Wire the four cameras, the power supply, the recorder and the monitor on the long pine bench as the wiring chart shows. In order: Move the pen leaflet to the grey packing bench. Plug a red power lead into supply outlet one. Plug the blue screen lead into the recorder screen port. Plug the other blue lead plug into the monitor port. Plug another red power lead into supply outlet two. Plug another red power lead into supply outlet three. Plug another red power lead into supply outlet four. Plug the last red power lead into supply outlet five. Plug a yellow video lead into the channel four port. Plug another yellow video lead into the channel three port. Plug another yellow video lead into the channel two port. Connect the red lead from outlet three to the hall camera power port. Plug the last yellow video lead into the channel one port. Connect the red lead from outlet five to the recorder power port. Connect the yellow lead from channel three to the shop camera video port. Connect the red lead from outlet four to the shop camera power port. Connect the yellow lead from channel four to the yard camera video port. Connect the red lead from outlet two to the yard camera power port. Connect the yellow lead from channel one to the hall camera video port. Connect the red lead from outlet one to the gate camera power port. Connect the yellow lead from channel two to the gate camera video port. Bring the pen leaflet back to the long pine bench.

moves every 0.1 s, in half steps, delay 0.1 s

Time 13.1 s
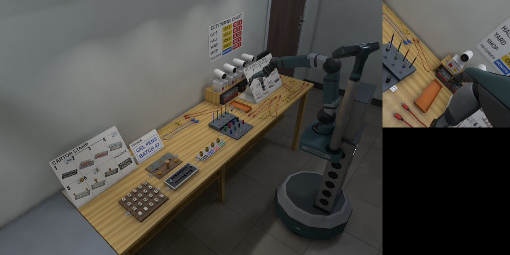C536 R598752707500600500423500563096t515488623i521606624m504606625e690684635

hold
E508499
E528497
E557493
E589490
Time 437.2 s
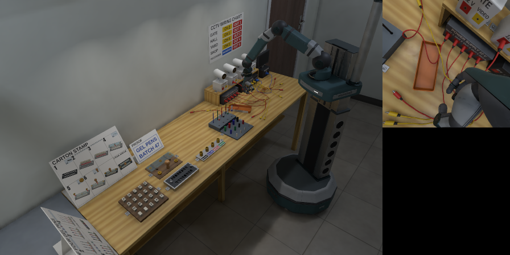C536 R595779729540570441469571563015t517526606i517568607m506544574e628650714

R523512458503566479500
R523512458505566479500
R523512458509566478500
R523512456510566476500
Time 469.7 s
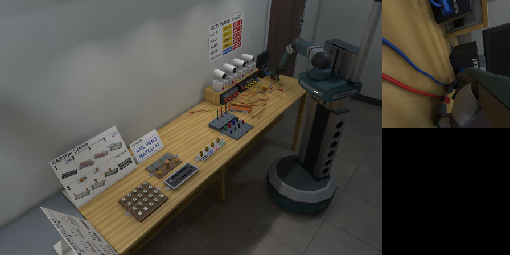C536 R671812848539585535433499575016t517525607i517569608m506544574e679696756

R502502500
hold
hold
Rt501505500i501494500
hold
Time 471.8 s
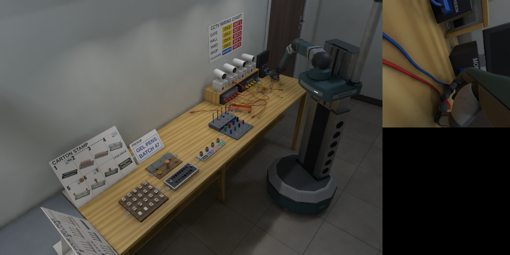C536 R671812848539585535434499575004t518529606i519552608m506543573e679697756

Rt500505498i501493497m500500497
Ri501492496m500500497
Rm500500497
hold
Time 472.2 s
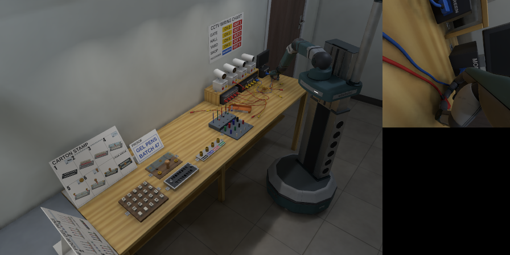C536 R671812848539585535433499575002t518532607i519554609m506544569e679696756

R500504502497506505500t500505497i502491495m500500497
R501506504492514513500
R503506504486526523500i502490495m500500497
R504506501479538534500
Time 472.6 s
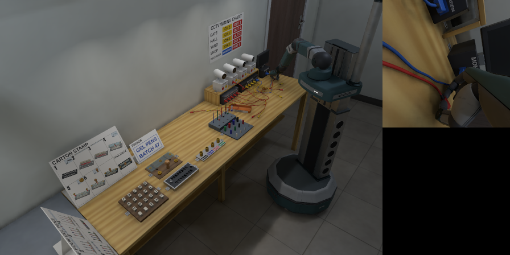C536 R671812848537588531437498578002t518532607i520554609m506544566e679697756

R504506501479540534500
R502506500484534525500m500501499
R502506500490522516500
R502506500495510507500
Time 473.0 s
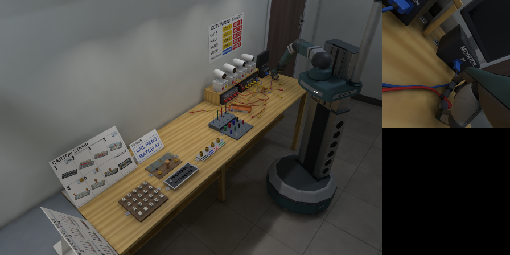C536 R671812848520597509462499593001t518533607i520554609m506544563e681698756

hold
hold
Rt501506496i501489493
R502502500t501511493i502484489m500500501
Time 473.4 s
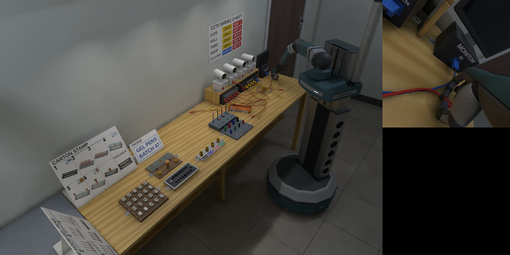C536 R671812848519598508464499593001t518533607i520553609m506545563e681698756

R502486498t501515491i503481487
R499464496500496498500t501515491m500501500
R488434488499488492500t500511494i503484490m500501499
R476416478496478487500t500509494i503487491
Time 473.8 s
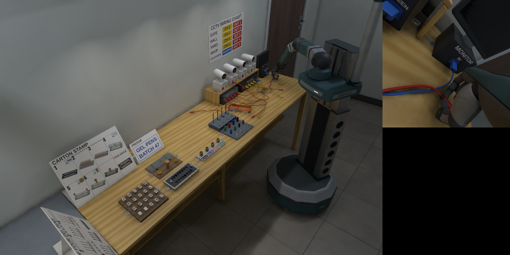C536 R670809847520598508464500593001t518533607i519553610m506545564e680694756

R462424466494466479500t500507495i502488492
R452442455492456475500t500509494i503487491
R447458448491452473500t500510494i503485490
R442470447493450473500t500512493i503484489
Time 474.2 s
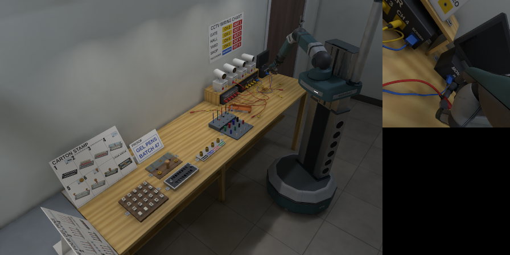C536 R662792839533594512440511579002t518533607i519553610m506545563e674672753

R440478447493448473500t501513491i504483487
R440480447493446473500t501515491i504481486
R439482447494446475500
R438486447496448476500
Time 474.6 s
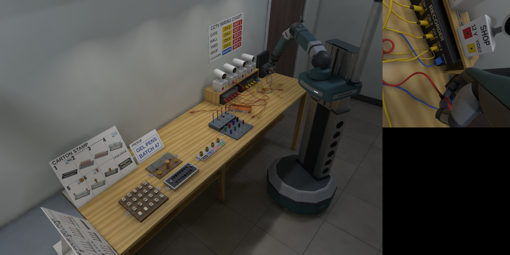C536 R650787828545586525418528549001t519533607i519553610m506545563e666664748

R438488445496446476500t501513492i504483488
R436490446496446476500t500512493i503484489
R436490446496448478500t500509494i503486490
R436492444497448480500i503487491
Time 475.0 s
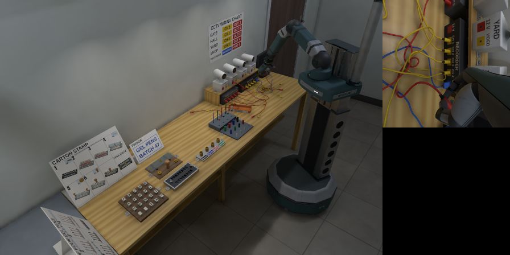C536 R639784818546579540411543518001t519533607i519553610m506545563e660660745

R434494442499448482500t500506496i502489493
R431498441499450484500
R429498439497450484500
R429502437497452484500t499507495i502488492
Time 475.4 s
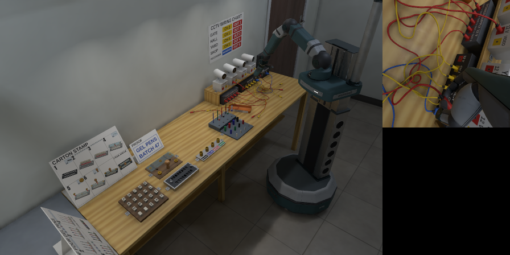C536 R623783805536573558420556479002t519533607i519553610m506545563e650655737

R426506435500452488500t500509495i503486491
R429516437500454488500t500510494i503485490
R433538450500462490500t500512492i503484488
R439564465501470494500t501513491i504482487
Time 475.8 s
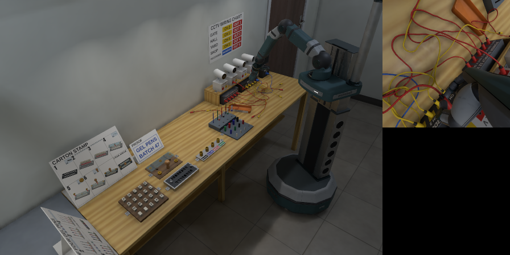C536 R609784793523571567436563456002t518533607i519553610m506545563e643655733

R455580485499482496500t501515491i504481486
R470582501
R481564505
R488540504
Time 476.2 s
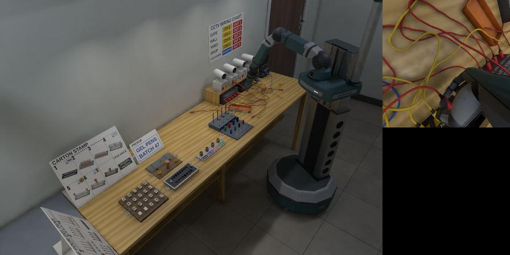C536 R599800790516570570445565447001t518533607i519553610m506545563e635670733

R494516503
R498504500t500511493i503484489
Rt500507495i502488492m500500499
Rt500506496
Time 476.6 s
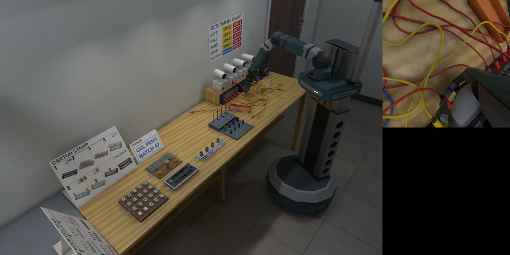C536 R597805790515570570445565447001t518533607i519553610m506545563e634675734

R498500500
R492502501500498500500
R487504504
R485504509
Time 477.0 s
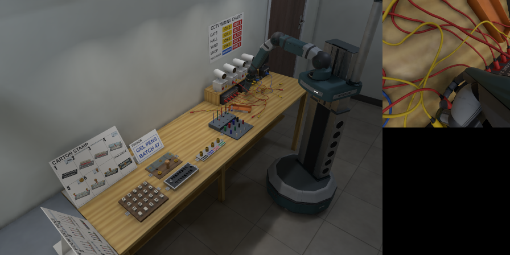C536 R596806791515570570446565447002t518533607i519553610m506545562e634677734

R488502510
R489500510
R489498508
hold
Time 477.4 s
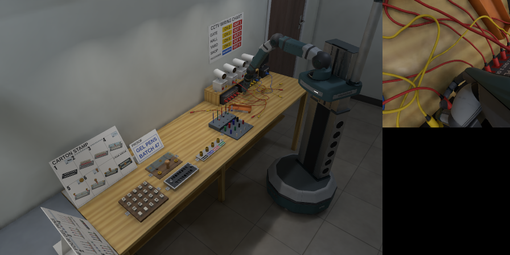C536 R594806792515570570446565446002t518533607i519553610m506545562e633678734

R496500503
R498500502t500508495i502487491m500500501
Rt500510494i503486490
Rt500511493i503485489
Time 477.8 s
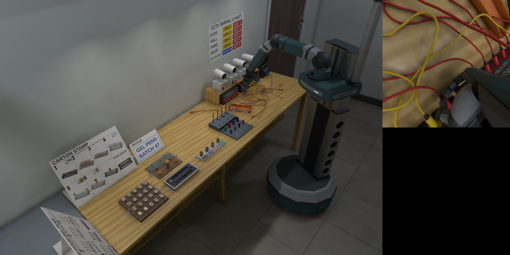C536 R593806793515570570446565446002t519533607i519553610m506545562e633679734

R498496500t500510494i503485490
R498494500t500509494i503486490
R496492499t500508495i503487491
R496492499t500507495
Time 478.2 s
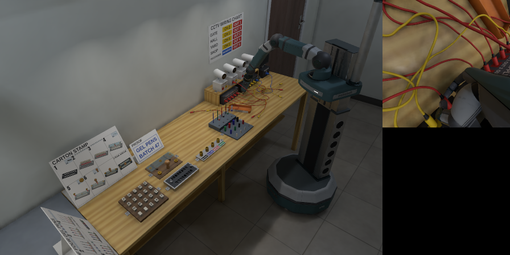C536 R593806793515570570446565446002t519533607i519554610m506545563e633678734

Ri502488492
Rt500506496
hold
Rt499505496i501489492
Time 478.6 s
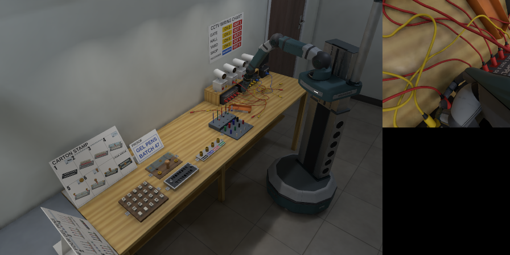C536 R593805792515570570446565446002t519533607i520554610m506545563e633678734

R498498500502498500500t500507495i502487491
R495498505t500512492i502483487m500499501
R491498508500500500500t501516490i503480485
R490496512
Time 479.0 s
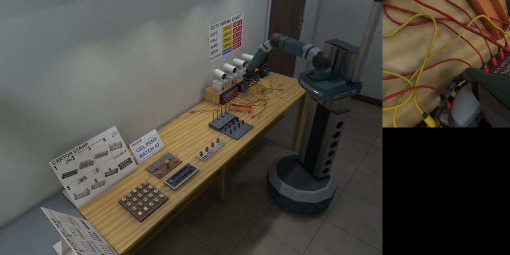C536 R592805793514570570446565446002t519533607i519554610m506545563e633679734

R490494512
R490494512i505479484m500501499
R490492512
R490492512
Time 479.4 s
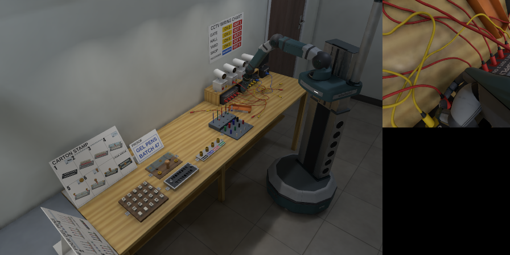C536 R592805793515570570446565446001t520533607i519554610m506545563e633679734

hold
R490492514
hold
R490492512
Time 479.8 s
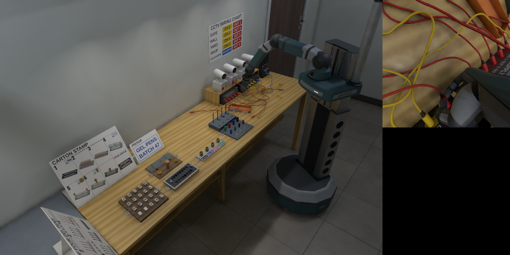C536 R592805793515570569446565446002t520533607i519554610m506545563e633679734

hold
hold
hold
R497494505
R500496502
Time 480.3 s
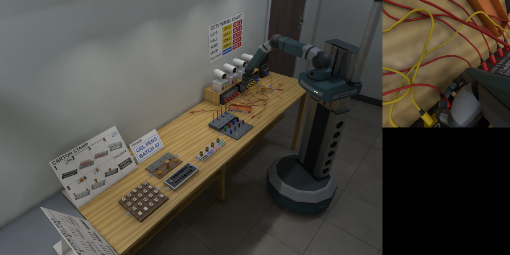C536 R591805794515570570446565446002t520533607i519554610m506545563e633679734

R502496500
R504496499
hold
Rt499515491i505478483
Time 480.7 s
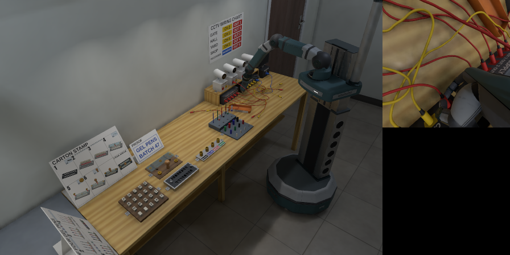C536 R591805794514570570446565446002t519533607i519554611m506545563e633679734

R502496498
hold
hold
R500500500
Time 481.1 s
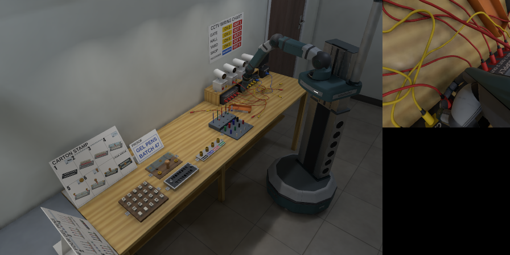C536 R592805794514570570446565446001t518533607i519554611m506545563e633679734

hold
hold
R500498498
R500500500
hold
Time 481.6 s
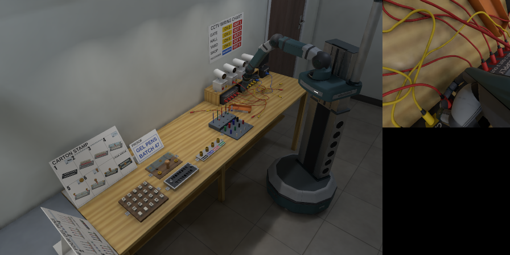C536 R592805794514570570446565446001t518533607i519554611m506545563e633679734

hold
hold
Rt501515492i504479484
Rt500507497i502489493
Rt500499500i499500500
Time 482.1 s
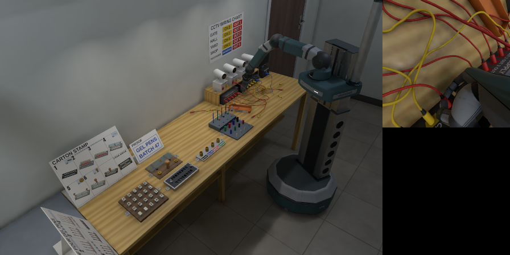C536 R592805794514570570446565446001t518533607i519554611m506545563e633679734

Rt500497500i499502500
Rt500495501i499505500
Rt499489499i499515498m500499503
Rt499490499i499516497m500498507
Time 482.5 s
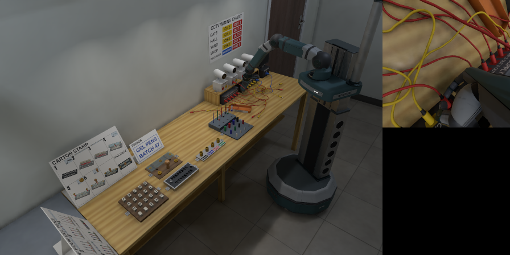C536 R591805794514570570446565446007t518529608i518558611m506545563e633679734

Rt500497499i499509498m500498507
Rt500502500i499501499m500499507
Rt500504500i500498499m500500505
hold
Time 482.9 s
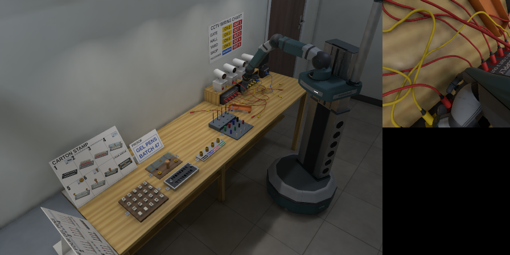C536 R592805794514570570446565446018t517524607i517570608m506543570e633679734

R502490489m500500502
R506476473500498500500m500500501
R519464454500502502500
R541456440499510504500
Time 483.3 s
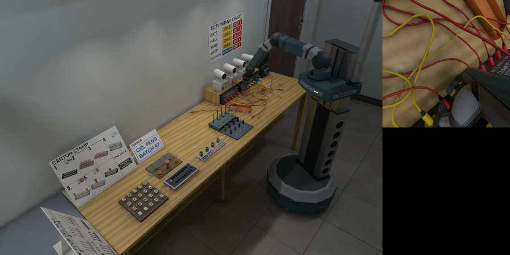C536 R592803791514570570446565446015t517526607i517568608m506543574e633675733

R554464448498528511500
R558478468495550517500
R554490483491564522500
R551496489492570526500
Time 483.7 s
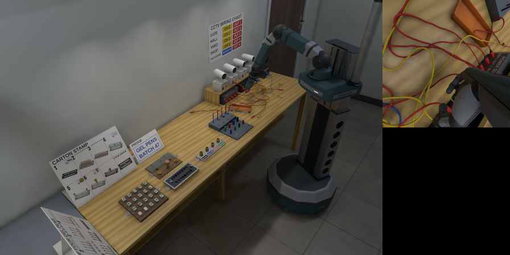C536 R604795781525574563427557462015t517526607i517568608m506543574e637660731

R551496491492570528500
R549496492492568528500
R547498492490568528500
R548498494491568530500
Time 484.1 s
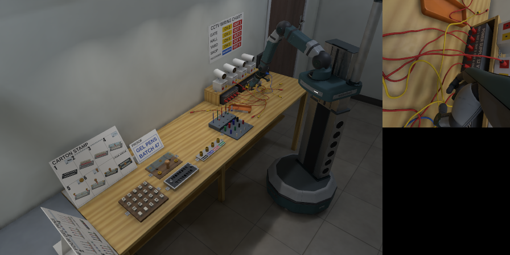C536 R614795778535582545409541498015t517526607i517568608m506543574e641657732

R548498494493568530500
R550498494491568532500
R550500494491566532500
R548500494493566534500
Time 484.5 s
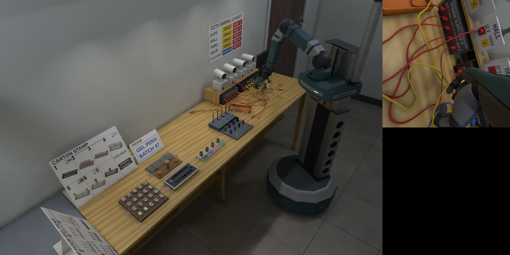C536 R624795776532593520412521543015t517526607i517568608m506543574e648654735

R548500494494566536500
R550500494494566536500
R550502494492564536500
R548502494494564537500
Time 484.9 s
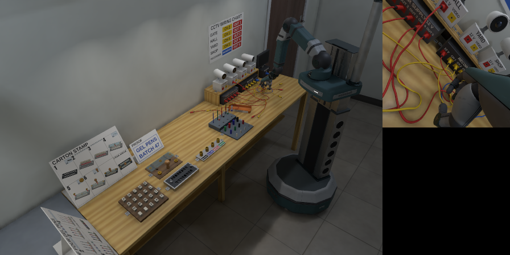C536 R634795773511599503441504580015t517526607i517568608m506543574e654654739

R547502492494564539500
R547502492495564541500
R545502492496558539500
R540502495498550535500
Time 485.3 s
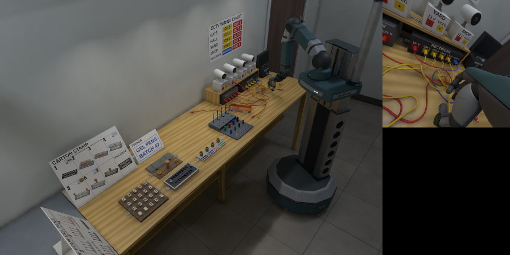C536 R642795772481598500485498599015t517526607i517568608m506543574e660657743

R532504495498538527500
R522502496499524518500
R510500498500514510500
hold
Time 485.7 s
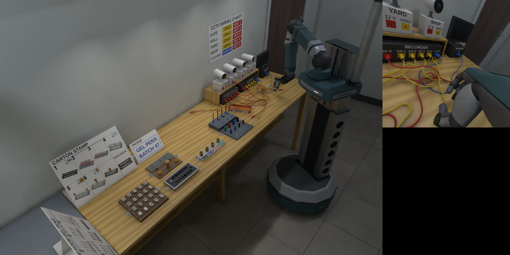C536 R648795771461592507516499599015t517526607i517568608m506543574e665661746

hold
R502500502
hold
R500500500 B502500500
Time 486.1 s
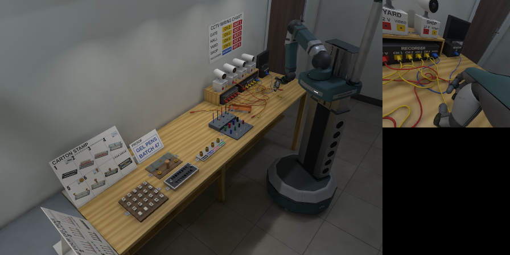C536 R649795771461592507517500598015t517526607i517568608m506543574e665661747

B511500500
B524500500
B532500500
B528500501
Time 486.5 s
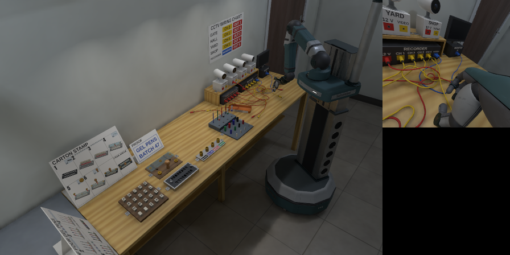C536 R643795769461592507517500598015t517526607i517568608m506543574e657661744

B515500501
hold
hold
hold
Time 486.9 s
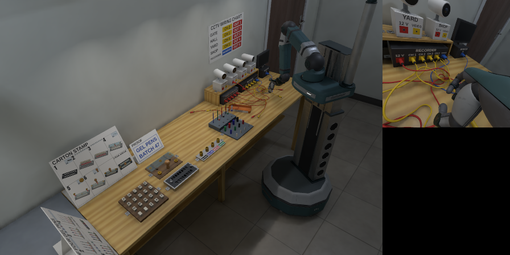C536 R637795767461592507517500599015t517526607i517568608m506543574e653661742

hold
hold
hold
R520500497500504500500
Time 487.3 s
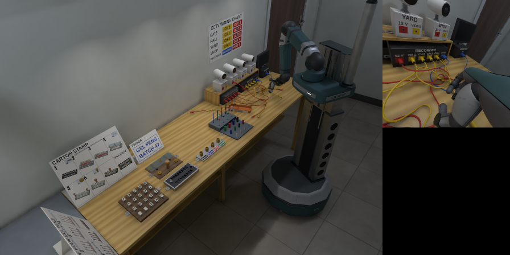C536 R637795767461592507517500598015t517526607i517568608m506543574e653661742

R543500493500512500500
R579502487500520500500
R607502484500528500500
R611502483500530500500
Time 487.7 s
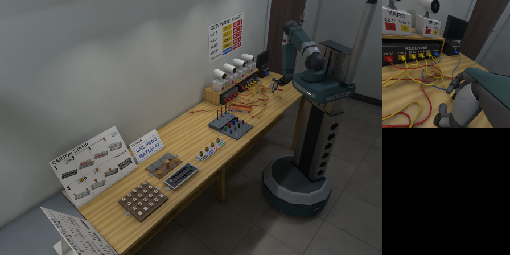C536 R646796765461592510526500597015t517526607i517568608m506543574e660662744

R599502485500528500500
R571502488500520500500
R545502492500512500500
R524500496500506498500
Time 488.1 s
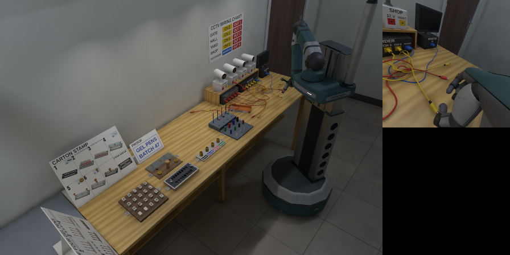C536 R666796763464591518544500590015t517526607i517568608m506543574e675663747

hold
hold
hold
R491510508503500504500
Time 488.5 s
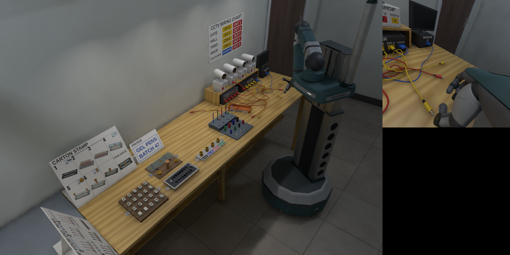C536 R669796762465592518546500589015t517526607i517568608m506543574e677663747

R478524516503500506500
R467546524504500510500
R462564527506500511500
R472560517
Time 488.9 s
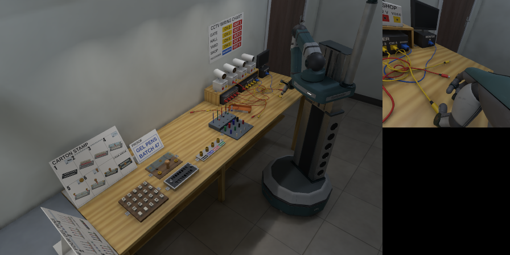C536 R664803766460589521547500588015t517526607i517568608m506543574e674670749

R487546508503500504500
R496530503
R498516500
R500508500
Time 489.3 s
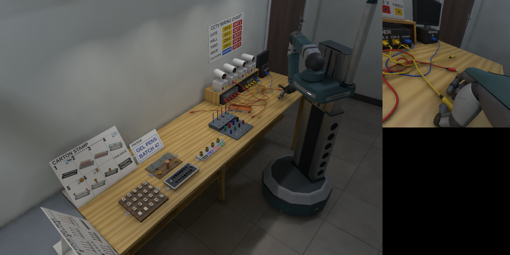C536 R661812768458588522546500589015t517526607i517568608m506543574e671682751

R500504498
hold
R500502500
hold
Rt500499500
Rt500504500i500495500
hold
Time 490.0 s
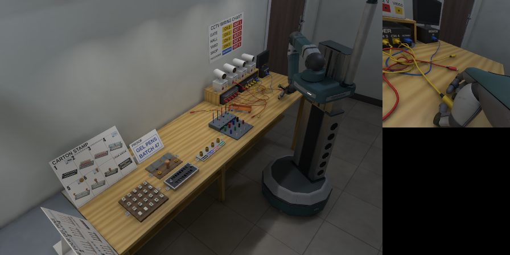C536 R661813768458588522546500589014t518527606i517567607m506543574e671683751

hold
Ri501495500
Rt500502500
Ri501495500
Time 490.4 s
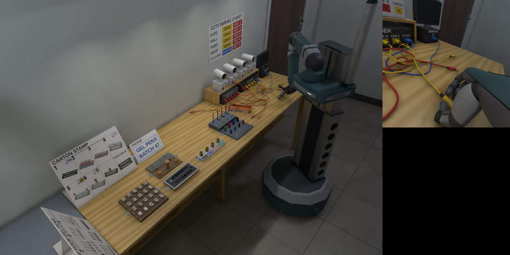C536 R661813768458588522546500589007t518530606i518562607m506543574e671683751

Rt499503500i500495500
Rt499503500
Rt500499500i499500500
Rt500501499i500499499m500500499
